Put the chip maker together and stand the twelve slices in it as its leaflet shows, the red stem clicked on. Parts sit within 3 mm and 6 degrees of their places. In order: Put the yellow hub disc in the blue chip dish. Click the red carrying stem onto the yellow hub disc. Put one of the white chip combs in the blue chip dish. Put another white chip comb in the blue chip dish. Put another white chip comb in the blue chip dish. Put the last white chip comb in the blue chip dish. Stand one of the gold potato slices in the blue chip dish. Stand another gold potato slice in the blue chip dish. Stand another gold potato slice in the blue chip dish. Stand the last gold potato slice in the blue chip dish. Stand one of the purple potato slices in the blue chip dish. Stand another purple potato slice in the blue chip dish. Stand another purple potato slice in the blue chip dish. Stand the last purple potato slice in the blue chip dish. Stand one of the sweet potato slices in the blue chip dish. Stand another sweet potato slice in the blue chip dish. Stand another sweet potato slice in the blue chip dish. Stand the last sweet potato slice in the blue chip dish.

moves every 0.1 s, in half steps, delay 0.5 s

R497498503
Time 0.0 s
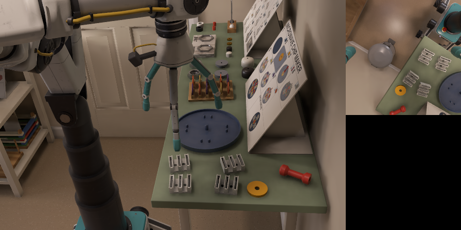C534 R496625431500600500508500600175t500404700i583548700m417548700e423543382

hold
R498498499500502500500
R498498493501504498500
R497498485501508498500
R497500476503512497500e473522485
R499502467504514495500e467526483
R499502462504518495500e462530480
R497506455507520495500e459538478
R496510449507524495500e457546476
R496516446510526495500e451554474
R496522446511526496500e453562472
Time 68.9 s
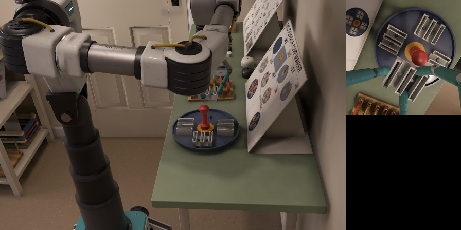C534 R516671531500600500402500517044t500469699i524514698m477514699e501599442

Rt500508499i496493499m505494499
Ri496494499
Rm504494499
Rt500507499i497495499m502495499
R497500503t500505499i500497500m500497499
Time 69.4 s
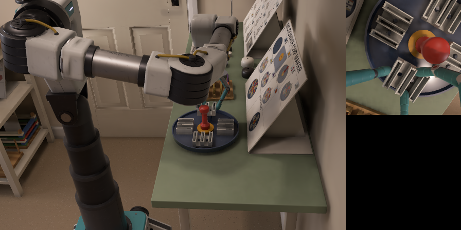C534 R515690536500600500401500517043t500470699i522515698m477515699e501610448

R497506503t500504499i502498500m498498500
R496514502
R496518502t500505499i500497500m500497500
R496518502t500508499i496495499m503494499
R497520503t500509498i495494498m505493498
R497520503t500508498i496494498m504494498
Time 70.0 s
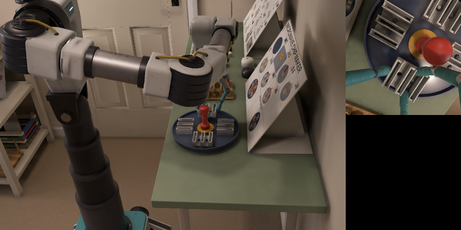C534 R515690536500600500401500517044t500469699i523515699m477515699e500610448

R499516502t500506498i499496499m502496499
Rt500505499i500497500m500496500
Rt500507499i498495499m502495499
Rt500510498i496493498m505493498
Ri495493498
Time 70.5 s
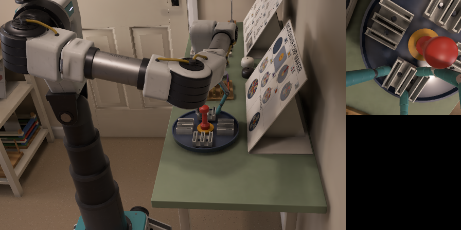C534 R515694536500600500401500517044t500470699i523515699m477515699e500612448

hold
Rt500507499i497495499m504495499
Rt500502500i499498500m501498500
Rt500499500i501500500m499500500
Rt500499500i501501500m499501500
Rt500498500i502501500m498501500
Rt500498500i503501500m497501500
R497500503t500495500i507503500m493504500
Rt500494500i511505501m489505501
Rm489505501
Ri504501501m496501501
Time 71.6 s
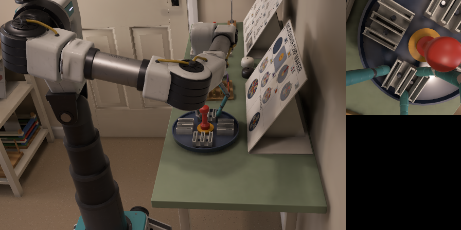C534 R515696536500600500401500517046t500468699i523515698m477515699e500613449

R499496502
R499484502
R500472503
R499460507497500500500
R503454515496498502500t500503500i497499500m503498500
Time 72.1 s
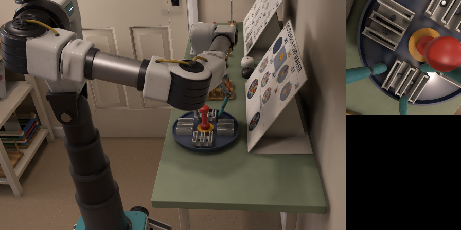C534 R515696536500600500401500517067t500461699i534520699m465521699e500613449

R508454533494496500500t500508500i493496500m508496500
R518456553492494501500t500512500i489494500m511494500
R522460569492494501500t500512500i489494500m511494500
R531460574489494501500t500512500i489494500m511493500
R543460566489492501500t500512500i490494500m511493500
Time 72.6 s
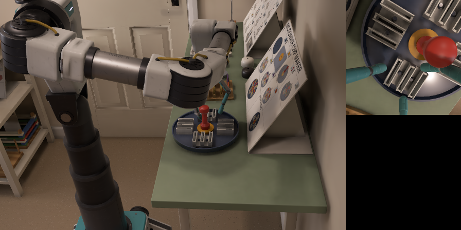C534 R515692536500600500401500517066t500461699i534520700m466520700e500612449

R555462553489492501500t500503500i496497499m504497499
R562468532489492501500t500507498i490494497m510495497
R562478514489492501500t500501500i499500500m501500500
R548494502t500504499i496498499m505497499
R534506497493494499500t500499501i502501501m498501501
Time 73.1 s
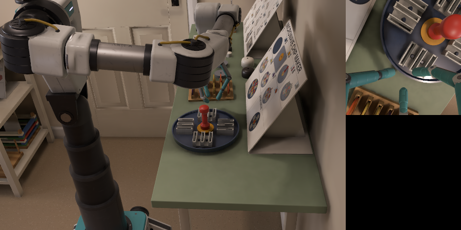C534 R519684546499600494401500513029t500479699i519511700m482510700e503606461

R517512499t500501500i498499500m502499500
R507508501t500505499i493496498m507496498
Rt500501500i499500500m501499500
Rt500498501i504502501m496502501
Ri505503502
